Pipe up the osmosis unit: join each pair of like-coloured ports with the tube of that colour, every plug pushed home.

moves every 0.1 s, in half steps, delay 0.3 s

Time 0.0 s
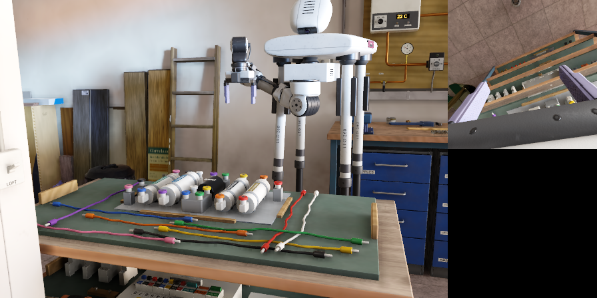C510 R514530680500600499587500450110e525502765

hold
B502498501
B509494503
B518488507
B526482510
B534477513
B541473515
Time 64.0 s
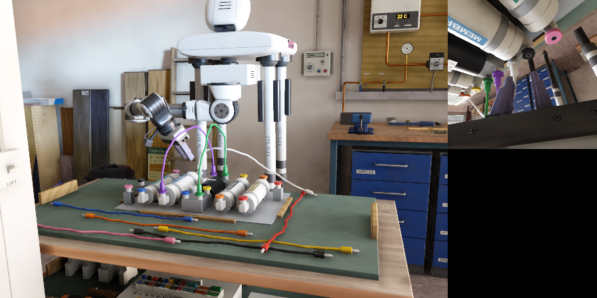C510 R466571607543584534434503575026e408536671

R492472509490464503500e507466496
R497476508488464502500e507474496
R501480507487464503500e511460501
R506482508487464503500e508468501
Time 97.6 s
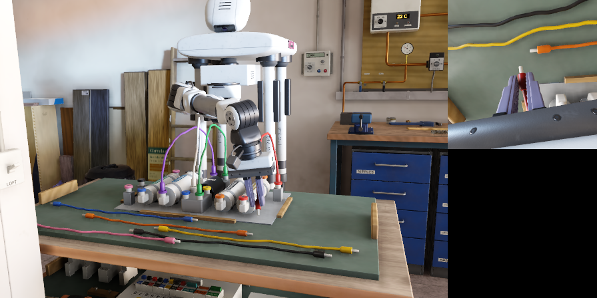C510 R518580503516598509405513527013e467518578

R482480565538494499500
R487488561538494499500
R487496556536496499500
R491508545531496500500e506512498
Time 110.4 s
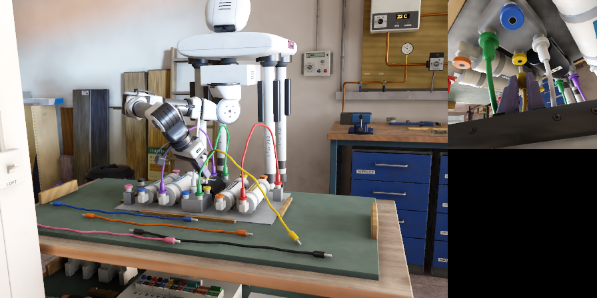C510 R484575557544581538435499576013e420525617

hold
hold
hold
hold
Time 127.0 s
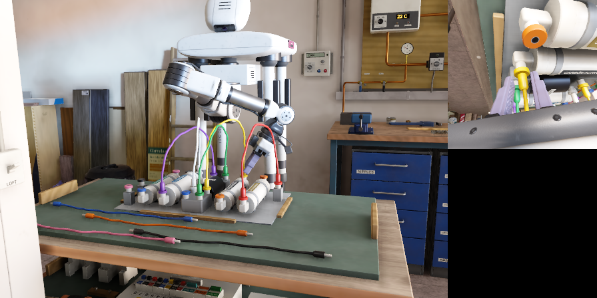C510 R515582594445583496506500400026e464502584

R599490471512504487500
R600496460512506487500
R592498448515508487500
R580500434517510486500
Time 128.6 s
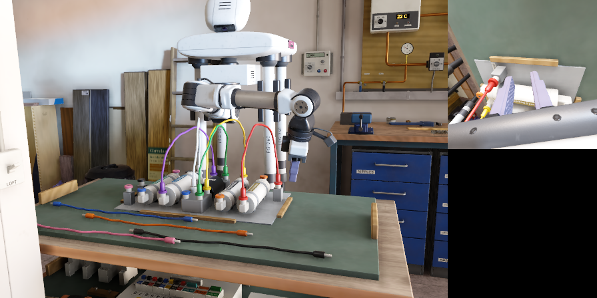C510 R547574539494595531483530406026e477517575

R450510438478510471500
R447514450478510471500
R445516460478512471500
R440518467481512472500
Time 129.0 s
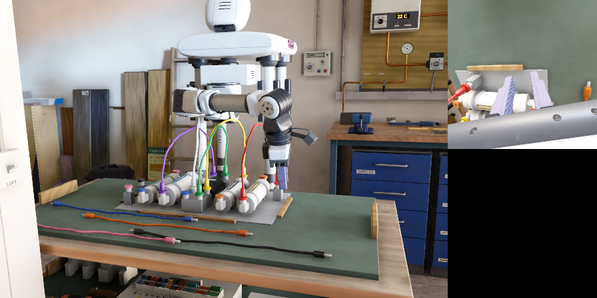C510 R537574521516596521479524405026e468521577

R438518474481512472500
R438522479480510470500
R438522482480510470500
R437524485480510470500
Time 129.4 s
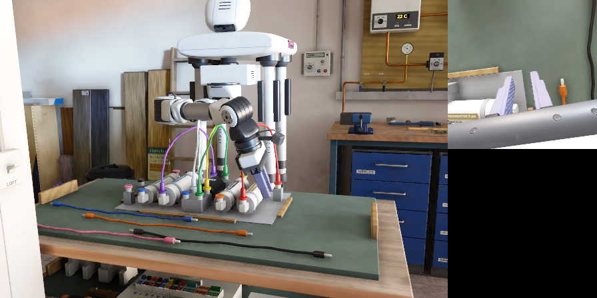C510 R525578512537593504475514404026e452528584

R440524485480510470500
R443526486481510472500
R451526486484510475500
R466524487486508478500
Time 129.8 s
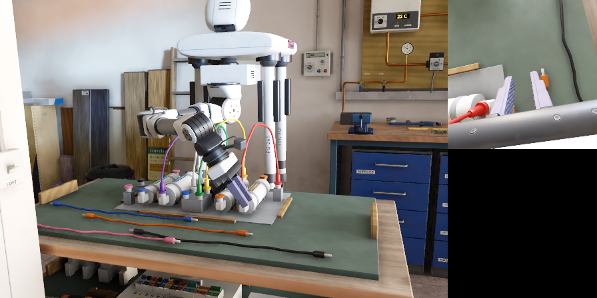C510 R511583508556582488470506405026e437541595

R480518488491506484500
R491510492496502493500
hold
R500500500
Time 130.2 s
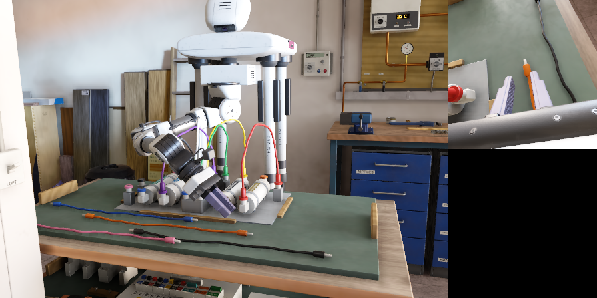C510 R501588505569567474464500407026e430555605

hold
Re496488501
Re490468501
R501500502e489454499
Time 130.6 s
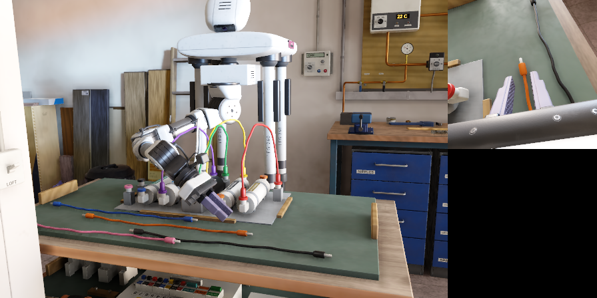C510 R499589504571565472463500407026e430558606

Re490450498
Re493454498
R497502500e496470498
Re499486498
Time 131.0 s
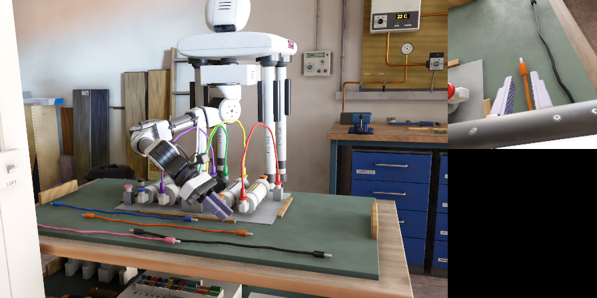C510 R500589504571565472463500407026e429552606

hold
hold
hold
R526520488499498498500
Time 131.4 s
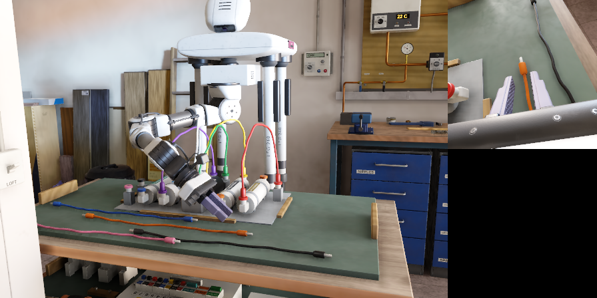C510 R499589504571565472463500407026e428545606

R550538478499496498500
R550544481499494498500
R529534488499496498500
R513520494
R506512498
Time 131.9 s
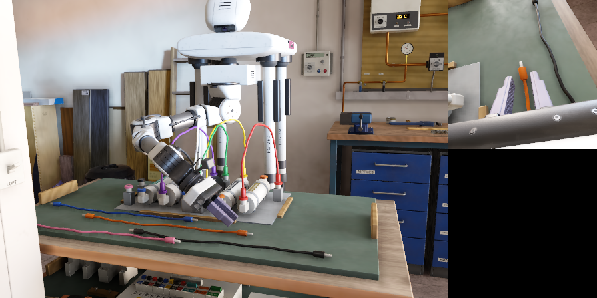C510 R505593502572564473465500406026e431548602

hold
hold
R500500500500500500474
hold
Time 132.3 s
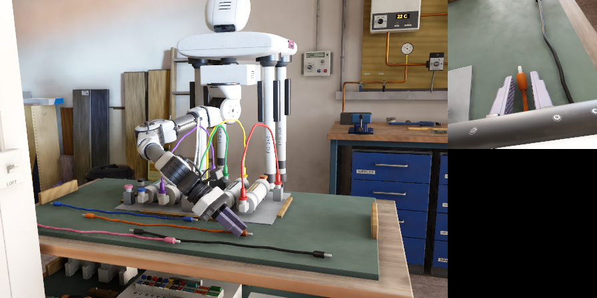C510 R509599500573563474466500406026e434551599

hold
hold
hold
hold
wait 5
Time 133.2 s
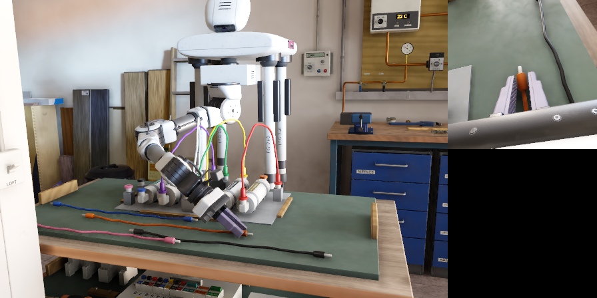C510 R509599500573563474466500406014e434552599

hold
R497478500500494506500
R495456497500486513500
R490438495500478518500
R486434493498474520500
R484432493496470520500
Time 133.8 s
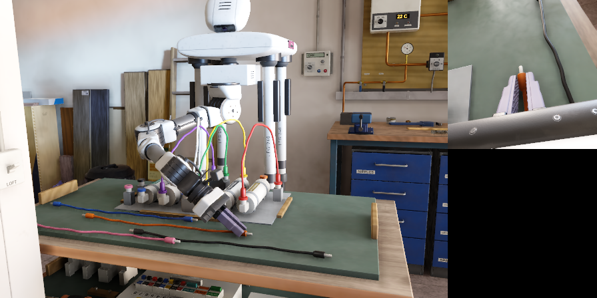C510 R509597500572564475468499405013e434550599

R485432495494468521500
R485434497493468522500
R486434499491470521500
R484436500491470518500
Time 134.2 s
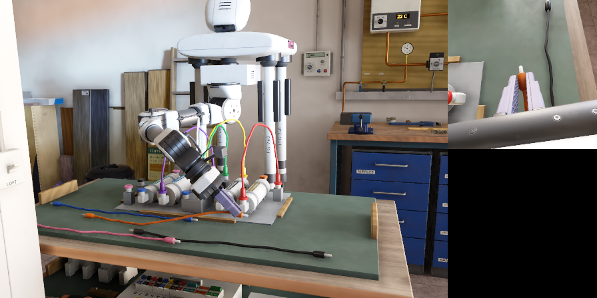C510 R506584499566574487486494401013e439539593

R486438502491468518500
R488438505491468518500
R491438508490468516500
R492438512490468516500
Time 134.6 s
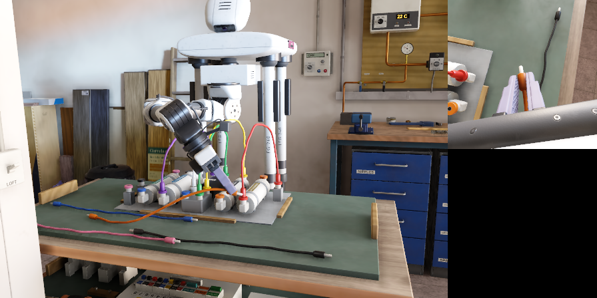C510 R503569498557582496511488401013e446528588

R494440518490466516500
R497442524490466516500
R501444528490468516500
R504444536490468516500e502452514
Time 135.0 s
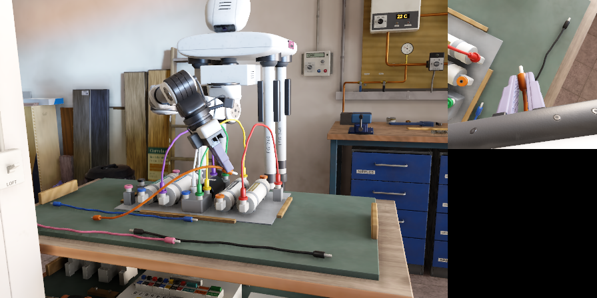C510 R501556500546589502536484408013e452518585

R506446544490466516500e496450520
R513448555493468516500
R516450562493468516500
R524454571493470516500
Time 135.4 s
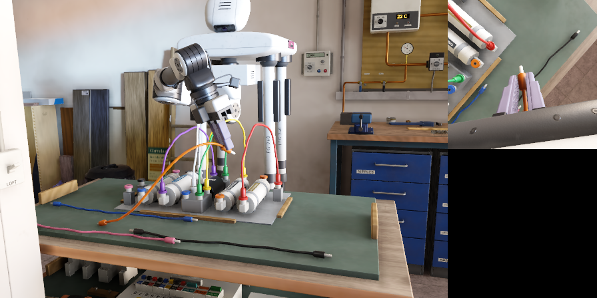C510 R501543506534594505559483421013e453509587

R529458580494472518500
R534462586496476520500
R538466591494482518500e486474527
R538470594495488515500e487480524
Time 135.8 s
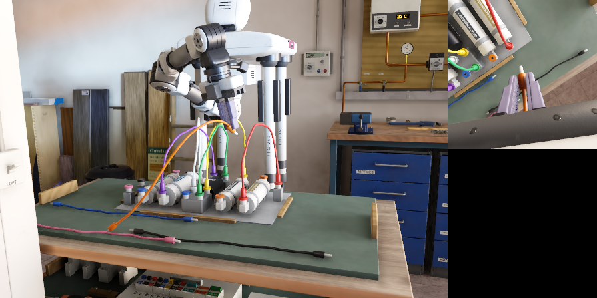C510 R504533519520598505578487438013e451499593

R541474594493494514500e489488518
R544484594490504513500e490492513
R544496594489512512500e493486516
R538514588488520513500e494496508
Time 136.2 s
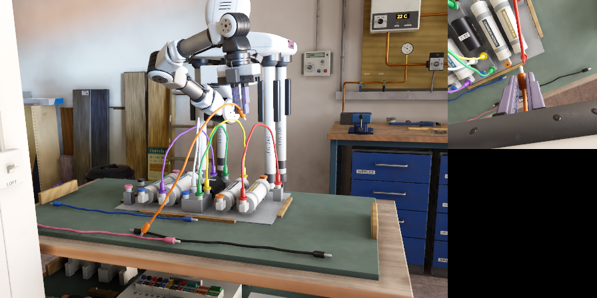C510 R512525539506600502587496451013e448492600

R535532581485524513500e498500501
R531550568483526511500e504510489
R525562557482528513500e511502488
R519572550482528516500e520504480
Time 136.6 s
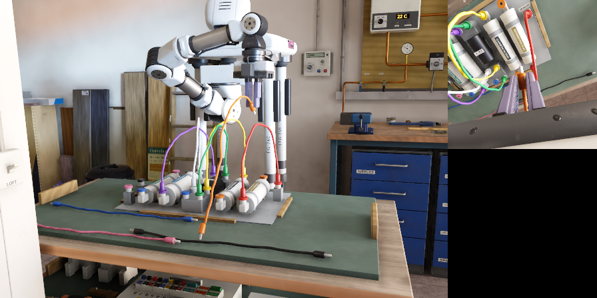C510 R521524559496600494583500445013e446490603

R513576546483526517500e529508473
R514580544483524517500e539504469
R512584539484524519500e552512456
R511586538483524520500e563512451
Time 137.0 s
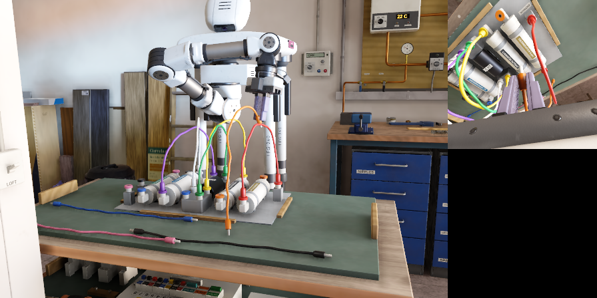C510 R527537572483597482571500429013e448491600

R510588536484522521500
R509586535485518523500
R509580532487516522500
R506564529487510519500
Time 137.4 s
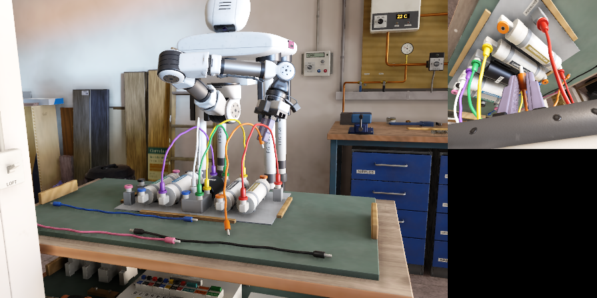C510 R529555581466591475557499418013e459493591

R505548525490504516500
R503526513495500510500
R501508504
hold
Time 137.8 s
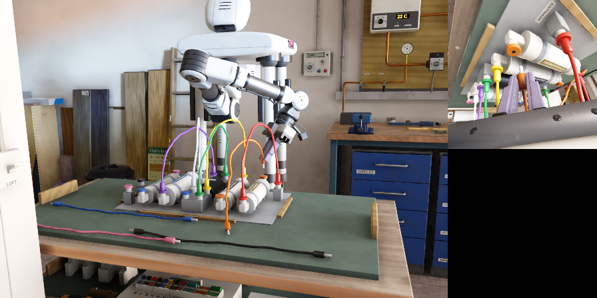C510 R531572587448581471547499412013e479493583

hold
hold
hold
hold
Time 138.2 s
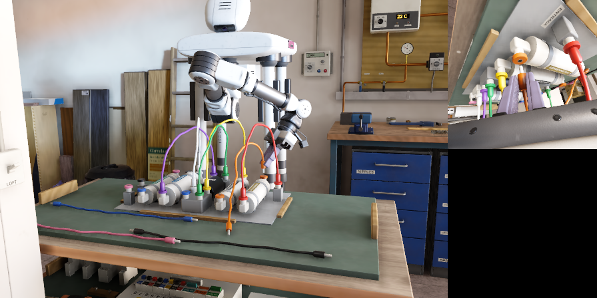C510 R531576589445578469547499412013e484494582

hold
hold
hold
hold
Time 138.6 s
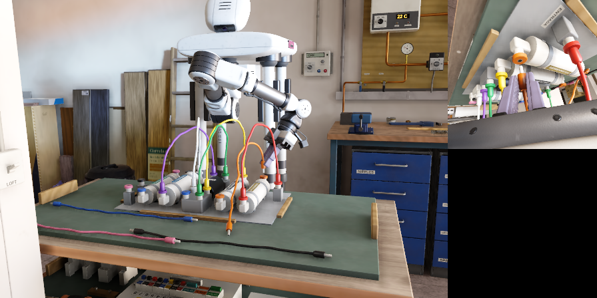C510 R531576589445578469547499412013e484494582

hold
R502506499
R502514499
R502516499
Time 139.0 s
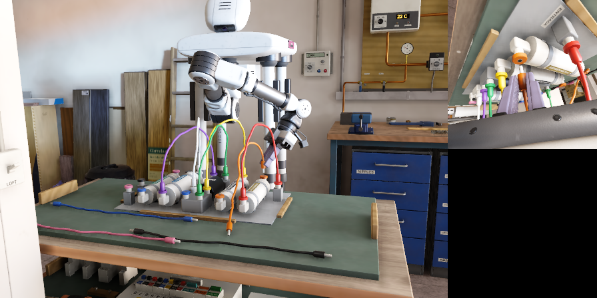C510 R531576589445578469547499412013e484494582

R500514500
R501512502
R501512502
R502510499
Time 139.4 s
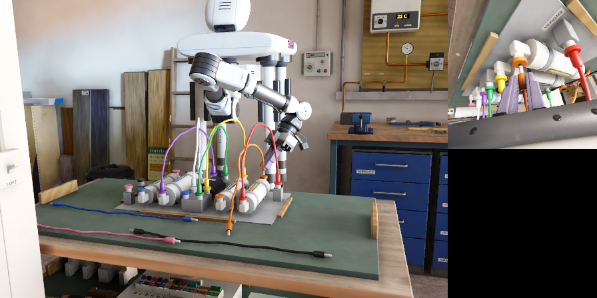C510 R532578589445578469547499412013e485496581

hold
hold
hold
hold
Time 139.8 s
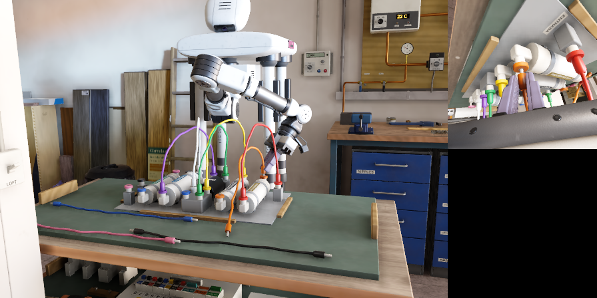C510 R532580589445577469547499412013e486497580

hold
hold
R502508499
R502516499
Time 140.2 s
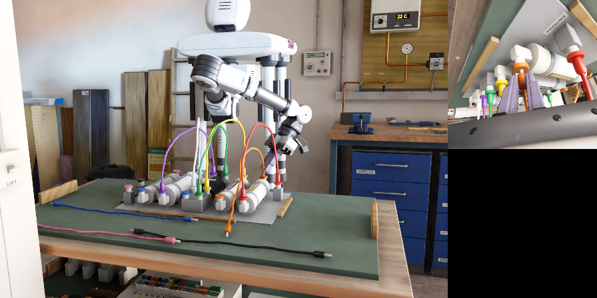C510 R532580589445577469547499412013e486497580

R502520499
R502520499
R502516499
hold
